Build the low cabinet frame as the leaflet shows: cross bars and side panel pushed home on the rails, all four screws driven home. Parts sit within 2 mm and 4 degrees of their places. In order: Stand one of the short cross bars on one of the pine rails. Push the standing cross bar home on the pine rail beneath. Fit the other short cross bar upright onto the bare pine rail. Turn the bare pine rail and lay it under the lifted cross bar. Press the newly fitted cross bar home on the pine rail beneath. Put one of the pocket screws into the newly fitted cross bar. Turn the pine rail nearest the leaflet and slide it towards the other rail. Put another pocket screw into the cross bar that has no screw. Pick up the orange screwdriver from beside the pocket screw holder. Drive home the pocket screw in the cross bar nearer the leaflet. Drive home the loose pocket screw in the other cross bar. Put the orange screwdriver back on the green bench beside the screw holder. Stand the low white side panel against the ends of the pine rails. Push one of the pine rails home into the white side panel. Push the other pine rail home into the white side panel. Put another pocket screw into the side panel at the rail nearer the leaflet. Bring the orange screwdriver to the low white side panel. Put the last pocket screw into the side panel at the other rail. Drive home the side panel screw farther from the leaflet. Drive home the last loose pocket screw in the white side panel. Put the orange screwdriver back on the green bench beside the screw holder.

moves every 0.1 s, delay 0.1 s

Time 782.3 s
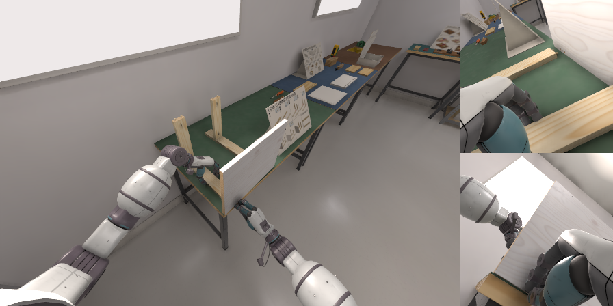C546 R509681339439534572478406526000t521550653i533562654m508563654e604648205 L473678377512598487429500430054t521478653i533404655m509404654e392640269 E502546

R496500504 L504499497
R496501504 L504499497
R496501504
L504499497
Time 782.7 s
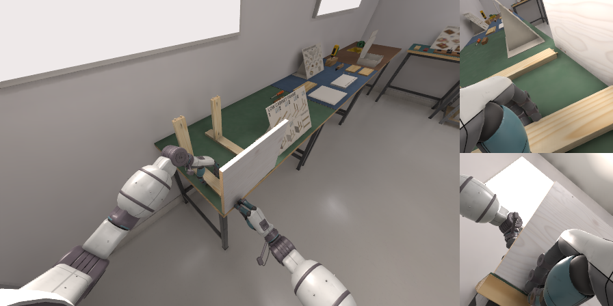C546 R508680339439534572478406526000t521550653i533561653m508563654e604648205 L473678377512598488429500430054t520478653i532404655m509404654e392640269 E502546

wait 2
Ri501502501
R495501504t500501499 L504499497500501500500
R494500505 L505499496
R493499506i501503501 L506499495
R494499506 L506500495
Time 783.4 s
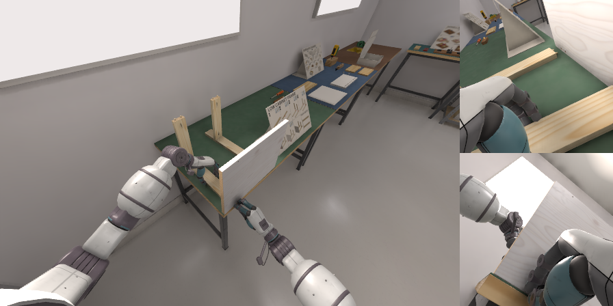C546 R508680340439534572478406526000t520549653i533559653m508563654e603649206 L473678376512599488429500429054t519478653i532404655m509404654e392640269 E502546

R494500506 L506500495
R494501506 L506500495t509469493
R494501506i502506503 L506500495t506470493i500516497m500515496
R494501506t500503499
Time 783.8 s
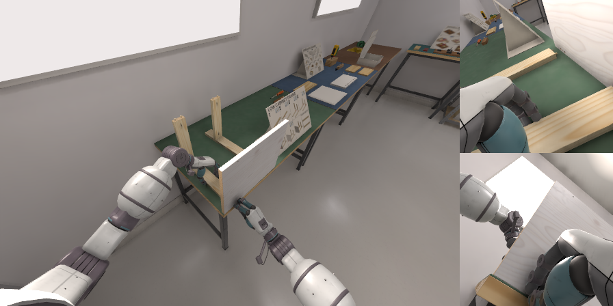C546 R507680340439534572478406526000t520547653i532558652m508562654e603649206 L474678376512599488429500429054t517478653i532404655m509404654e392640268 E502546

Ri502507503
Rt500503499
hold
Rt501502499
hold
R497500503 L503500497
R502497499 L501499499
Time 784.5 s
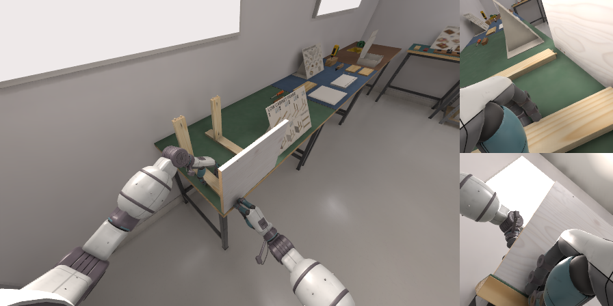C546 R507680340439534572478406526000t519547652i532557652m508562653e603649206 L474678376512599488429500429054t515478652i533404654m509404654e392640268 E502546

R504495497 L499498500t504485498i500508499m500508498
Rt500502500i502506502 Lt499500500i499500500m499500500
Li499500500m499499500
Rt500512496i499497498m500495497 Lt499500500i499499500
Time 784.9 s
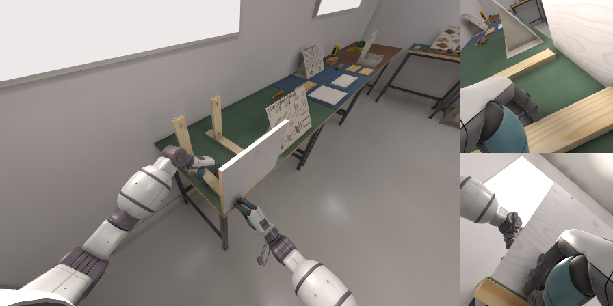C546 R508678339439534572478406526000t520548652i534563654m508563654e604648205 L474678376512598488429500430055t516479653i533404655m509403654e392640268 E502546

Rt502522491i498491496m499490494 Lt499500500m500499500
Rt502524490i497489496m499489494 Li500499500m500499500
Rt501515494i498494498m499493496 Lt500504500i500495500m500495500
Rt500507497i499499500m500496498 Lt503508500i501492500m501493500
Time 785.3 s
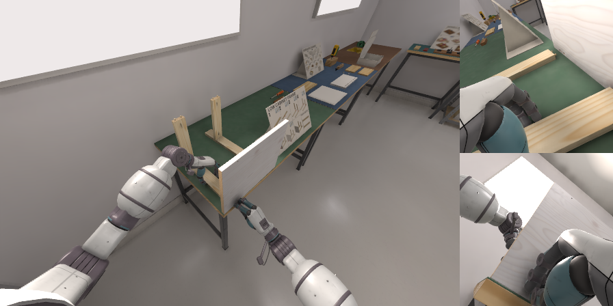C546 R508678339439534572478406526000t520553651i534561653m508562653e604648205 L474678376512598488429500430059t515481653i532402655m508402654e392640269 E502546

Rt500499500i500502501m500499500 Lt505507500i501494500m501495500
Rt500496500i501503501m500501501 Lt505503500i501499500m500499500
Lm500502500
Rm500501500 Lt502499500i500502500
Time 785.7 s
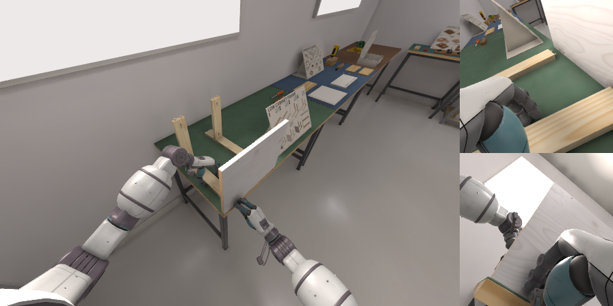C546 R508678339439534572478406526000t520550651i534563654m508563654e604648205 L474678376512598488428500430072t519488653i533395655m509396654e392640269 E502546

Rt500504499i499499500m500499499 L500497500499500499500
Rt501515494i498493497m499493496 L501491500497500497500i500501500
Rt503525490i496488495m499488494 L501486500496500496500
Rt502521491m499490494 L501485500496500496500
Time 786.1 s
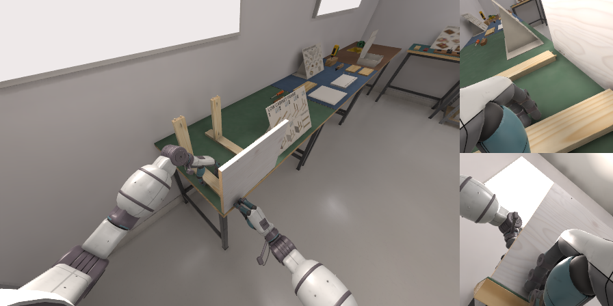C546 R508678339439534572478406526000t520551650i534562654m508563653e604648205 L474676376514598486429500430069t521487653i533397655m509398654e392640269 E502546

Rt501513495i498494498m500494497 L501489500496501497500
Rt501505498i500498499m501498499 L500494500
Rt500498501i501501501m501501501 L500498500499500499500
Rt500495501i501502501m501502501
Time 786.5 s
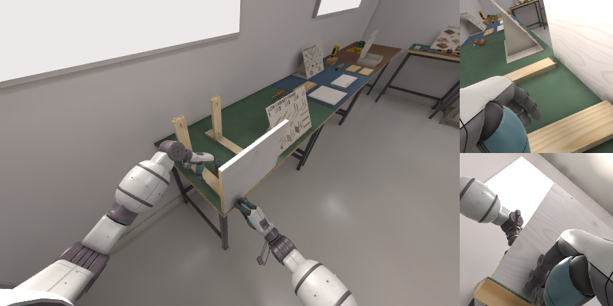C546 R508678339439534572478406526000t520553650i533562654m507562653e604648205 L474672376518597481428500431069t521487653i533398655m509398654e392638272 E502546

Rm500502501
hold
hold
Rt501510497i499496498m500495497 L500501500
